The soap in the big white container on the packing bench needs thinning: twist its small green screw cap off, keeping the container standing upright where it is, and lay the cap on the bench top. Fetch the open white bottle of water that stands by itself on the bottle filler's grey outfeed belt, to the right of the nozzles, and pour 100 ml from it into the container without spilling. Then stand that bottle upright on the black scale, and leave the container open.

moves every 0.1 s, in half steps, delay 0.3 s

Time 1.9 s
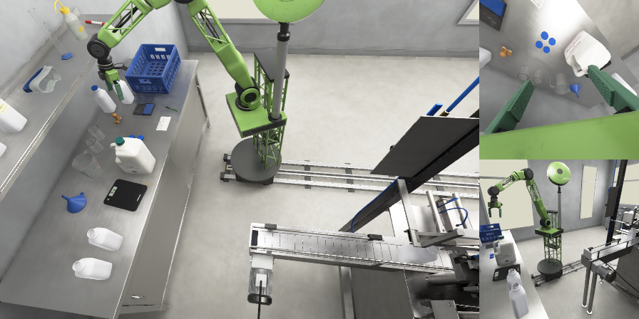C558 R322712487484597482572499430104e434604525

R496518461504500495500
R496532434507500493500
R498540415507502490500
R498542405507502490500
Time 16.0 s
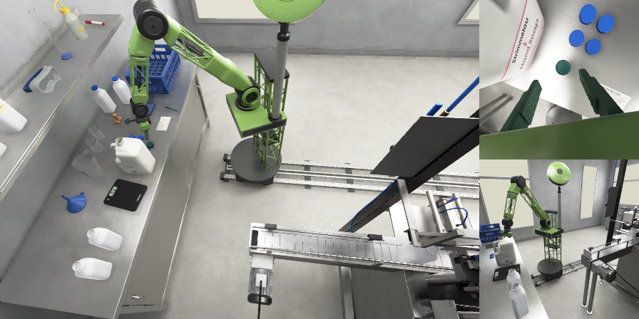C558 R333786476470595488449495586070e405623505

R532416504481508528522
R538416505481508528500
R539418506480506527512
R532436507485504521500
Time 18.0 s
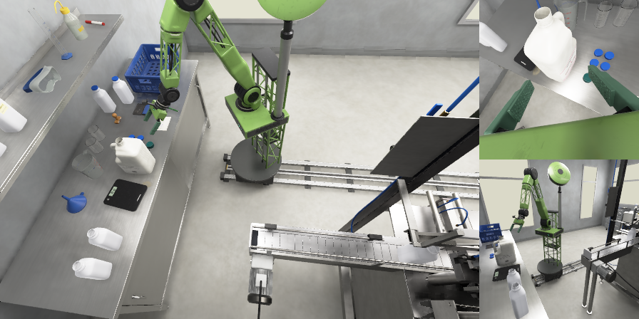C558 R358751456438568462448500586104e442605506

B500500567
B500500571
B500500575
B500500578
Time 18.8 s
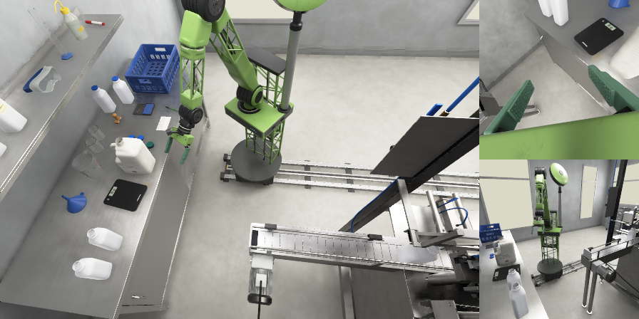C558 R408751402458568440418500557104e464605482

B500500585
B500500585
B500500583
B500500581
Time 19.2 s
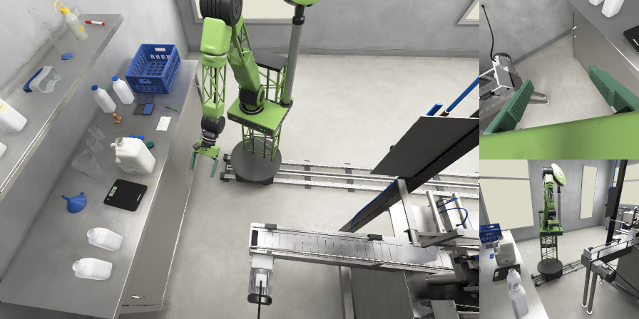C558 R448751381474568432406500535104e482605472

B500500579
B500500576
B500500572
B500500568
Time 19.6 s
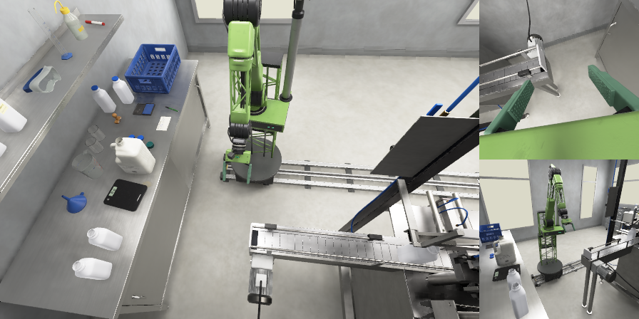C558 R490751370492568428401500511104e501605468

B500500564
B500500559
B500500553
B500500546
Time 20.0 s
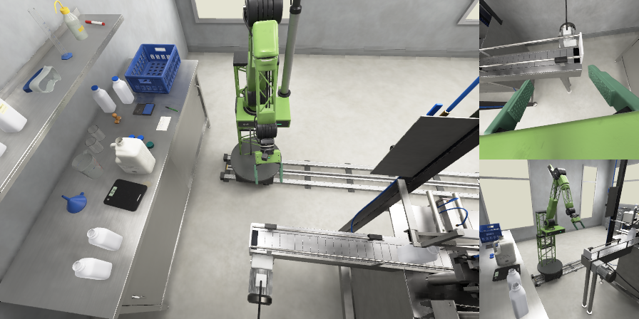C558 R527751370507568427400500490104e517605467

B500500540
B500500534
B500500527
B500500520
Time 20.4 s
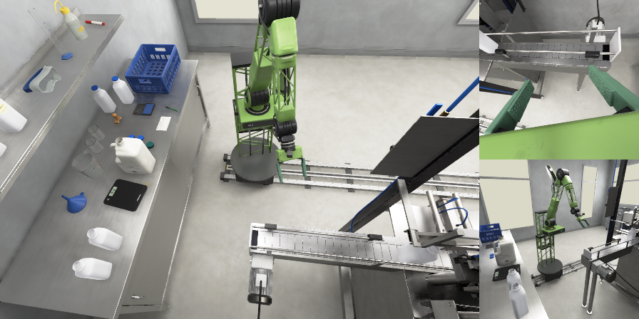C558 R552751374517568429403500476104e529605469

B500500513
hold
hold
hold
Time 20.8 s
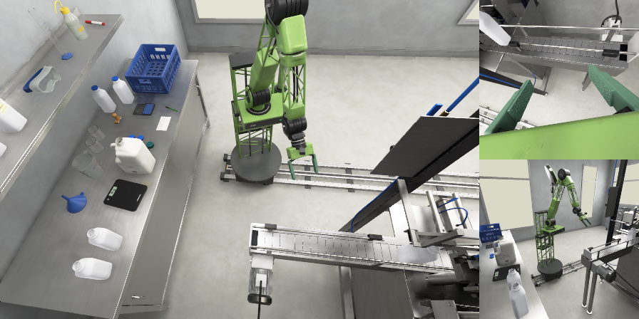C558 R563751377522568430405500470104e534605470

hold
hold
R512498482497498500500
R523496461493494497500
R539494435489490495500
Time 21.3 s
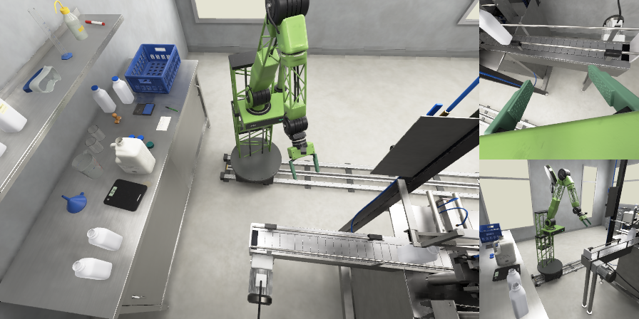C558 R563751377522568431405500469104e534605470

R551492416485486493500
R561492407485482493500
R564492407485482493500
R566490410484482492500
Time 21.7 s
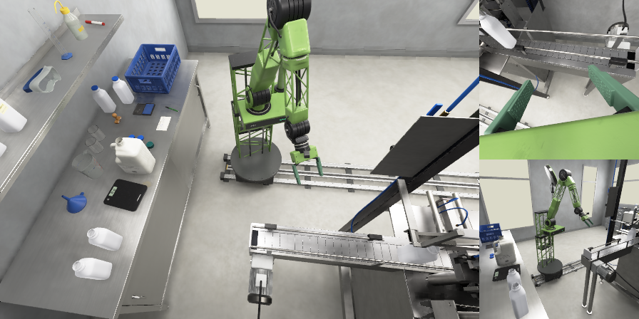C558 R570750367527564428407500464104e536608462

R568494414483480490500
R570498412483478490500
R572498416485476489500
R576500420485474489500
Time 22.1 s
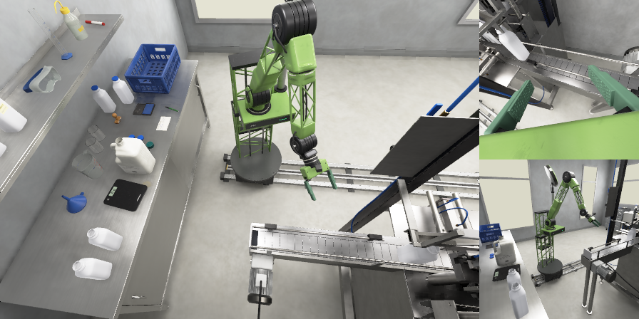C558 R583748347540554426412500452104e540616448

R577504422486474491500
R579510425487472489500
R581514431489468488500
R579522435489466488500
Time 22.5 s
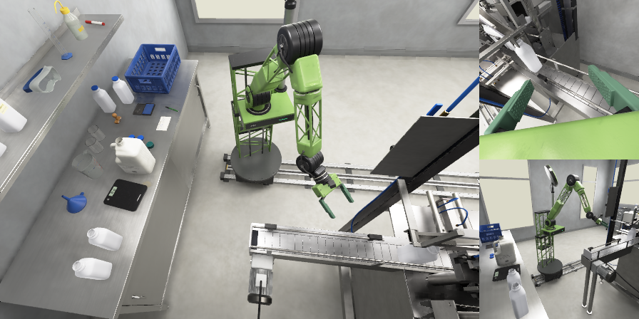C558 R599748329557543429422500437104e544627433

R578528441490466490500
R574534452493464490500
R568540461494464492500
R560546467495464494500
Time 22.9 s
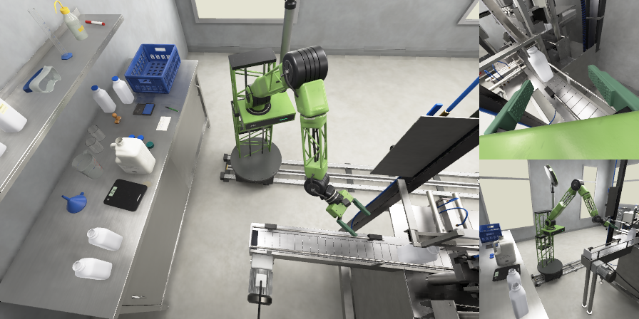C558 R615752314574533442439499421104e549641416

R556554475498464497500
R546562482500464497500
R538564487502464499500
R527558493503470500500
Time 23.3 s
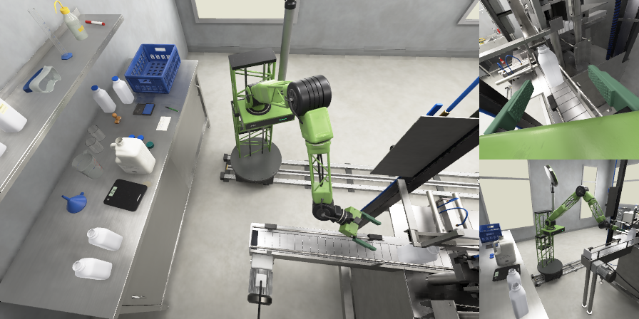C558 R630761306589527463461499408104e552659401

R518544497501478502500
R507524500501488502500
hold
hold
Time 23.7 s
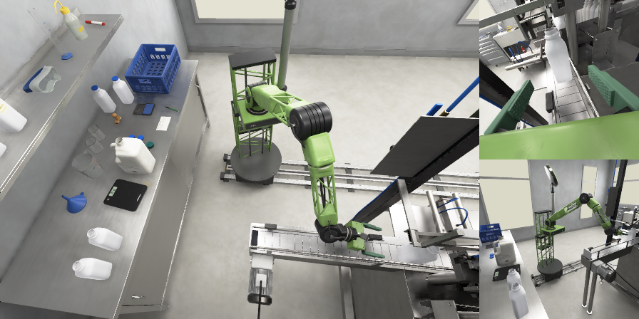C558 R637774303595528485484500401104e555675390

hold
R512504499
R525508497
R546516492
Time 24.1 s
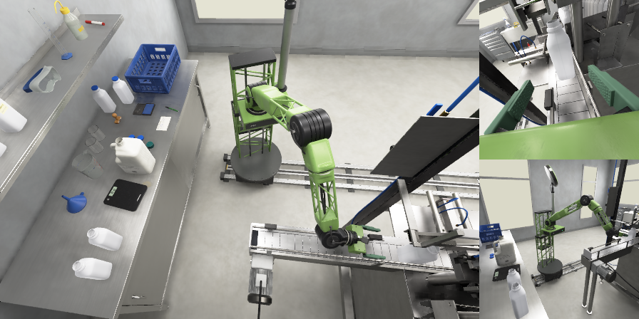C558 R637776303595528489488500401104e555676389

R562522487
R577526486
R584530486
R583526485
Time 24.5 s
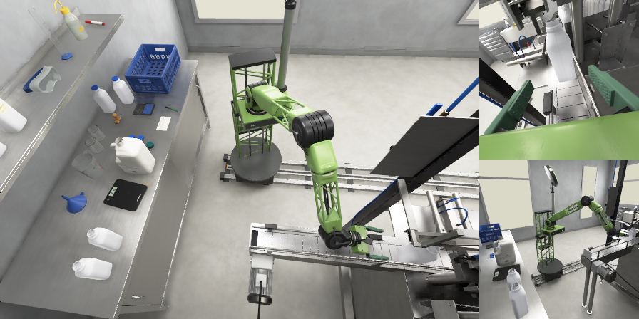C558 R644778302595528488488501401104e560681388

R581522486
R578514488
R575510490
R563504491
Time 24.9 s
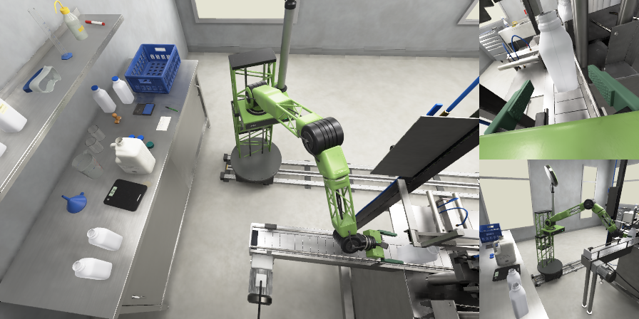C558 R662784299595528489488501401104e572691386

R553502494
R544500496
R541500495
R534500495
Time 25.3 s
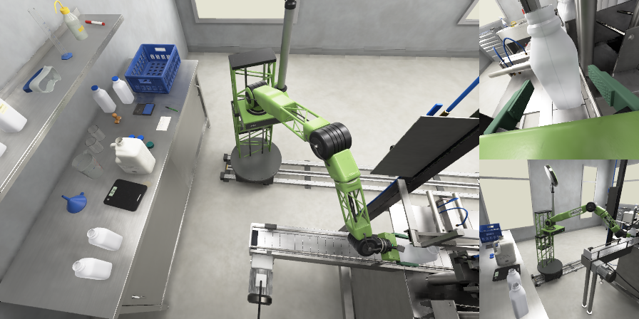C558 R677786296595528489488501401104e580698387

R525502497
R513498498
hold
hold
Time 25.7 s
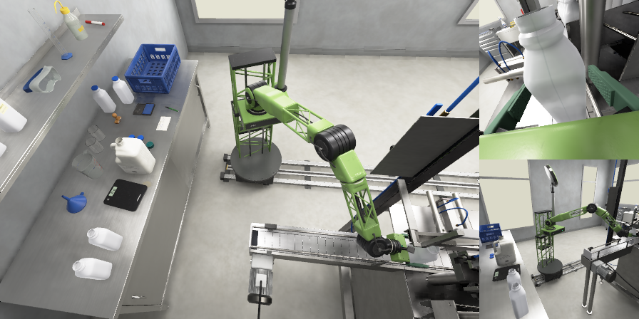C558 R685786295595528489488501401104e584701387

R500500500500500500467
hold
hold
hold
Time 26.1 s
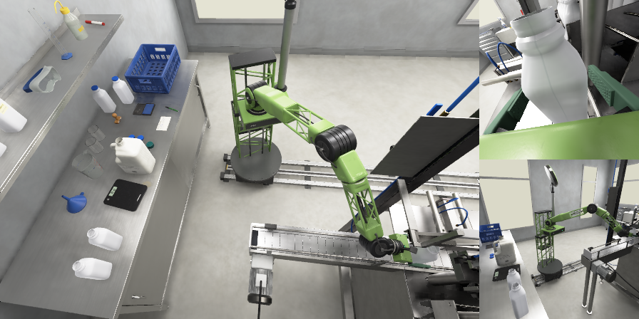C558 R686786295595528488488501401104e584701387

hold
hold
hold
hold
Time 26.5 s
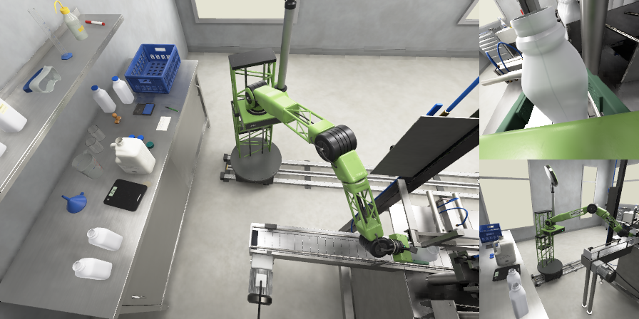C558 R686786295595528488488500401077e584701387

R500500500500500500495
hold
hold
hold
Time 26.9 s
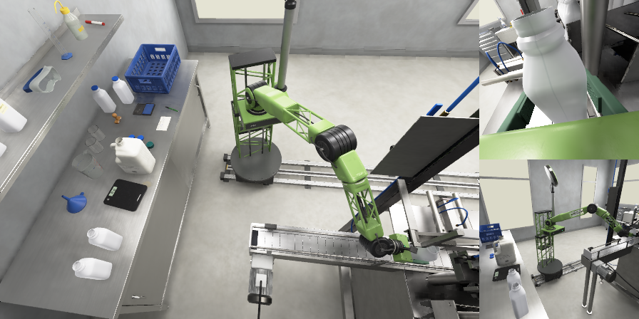C558 R686786295595528488488500401076e584701387

hold
R490494503
R477490506
R456488507
R436490507
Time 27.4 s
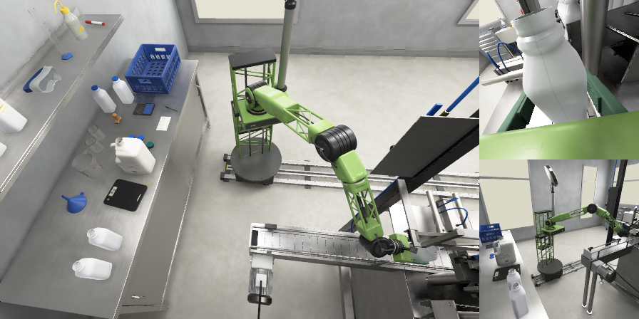C558 R686786295595528488488500401076e584701387

R421494507
R418494510
R418494510
R418496510
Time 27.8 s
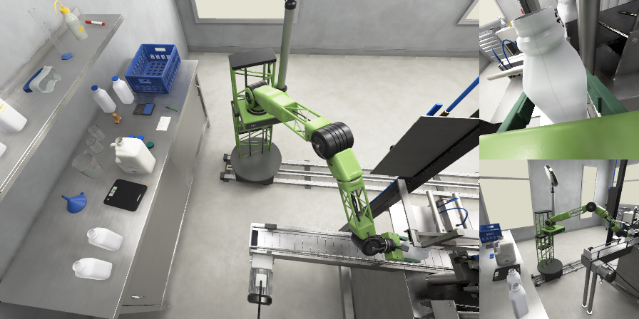C558 R673785297595529488487500401076e577694387

R417496511
R418494510
R419488507
R421476507
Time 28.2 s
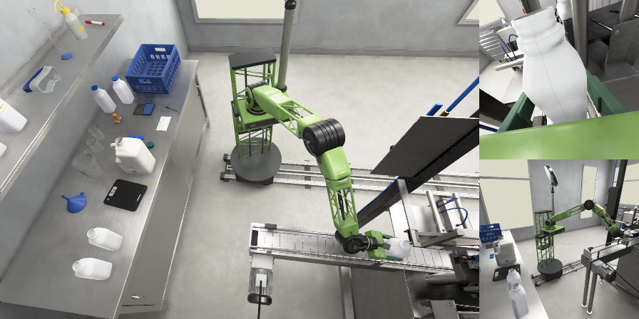C558 R656785300595529488488500401076e567687386

R428450510
R437422509499500498500
R441406511499502498500
R441410511499506498500
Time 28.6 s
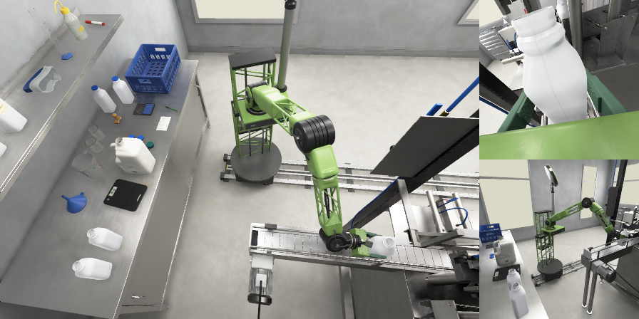C558 R639780301595529488488501401076e556680387

R438418517499518498500
R438428523499528498500
R444442528500530500500
R453458524502528499500
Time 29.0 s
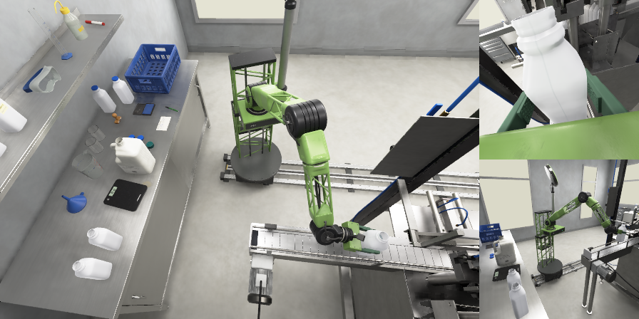C558 R626762304594528482481500402076e547663396

R467472516502520499500
R480482510500512500500
R491492504500506500500
R497496502
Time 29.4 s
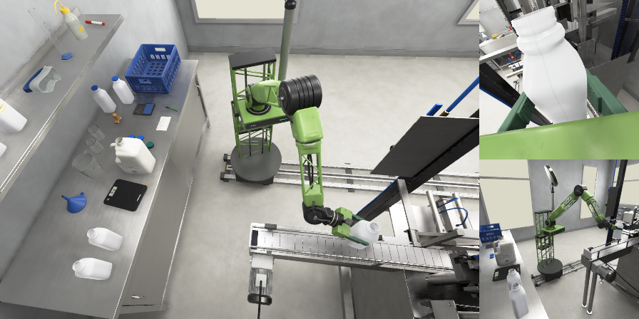C558 R616753309589528463462500408076e543648407

R500496500499500498500
hold
hold
hold
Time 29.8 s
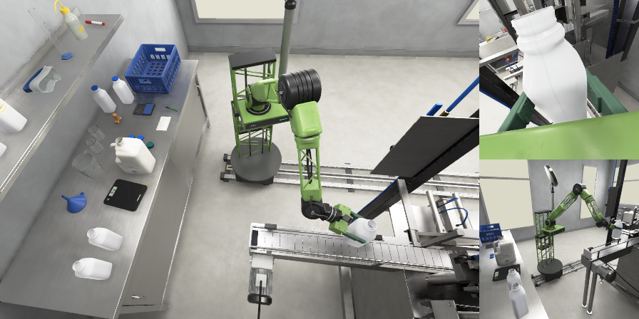C558 R615752310588529461459500409076e542647409

hold
B500500497
B500500490
B500500480
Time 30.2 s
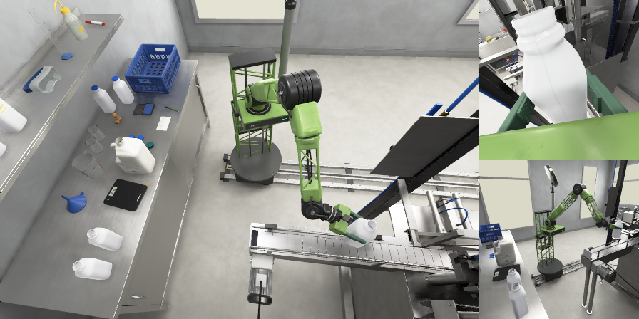C558 R615752310588528461459500409076e542647408

B500500469
B500500458
B500500449
B500500441
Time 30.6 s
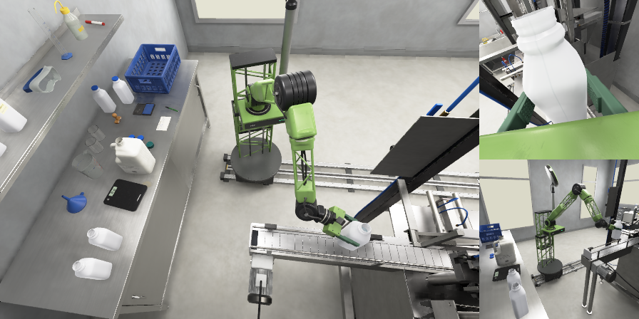C558 R602752304585528456454500411076e535647407

B500500434
B500500429
B500500424
B500500421
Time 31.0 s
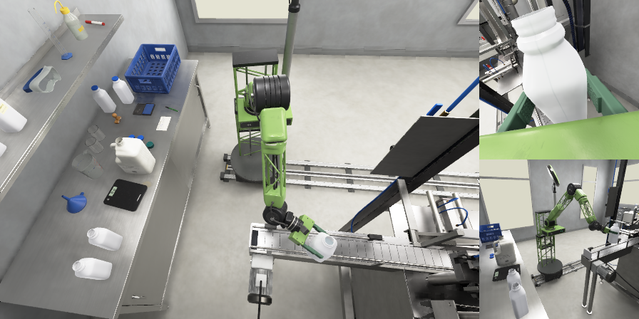C558 R559752292577528442440500420076e510647405

B500500420
B500500420
B500500422
B500500425
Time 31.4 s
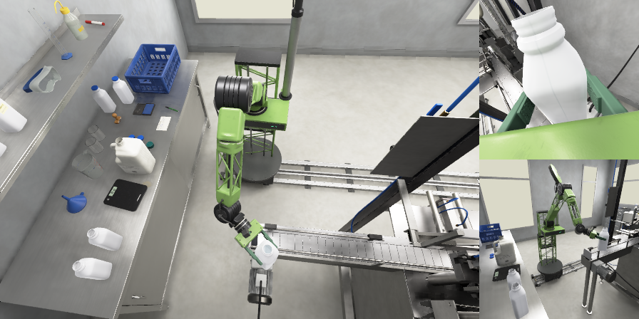C558 R498752288561528426423500436076e477647409

B500500430
B500500436
B500500444
B500500452
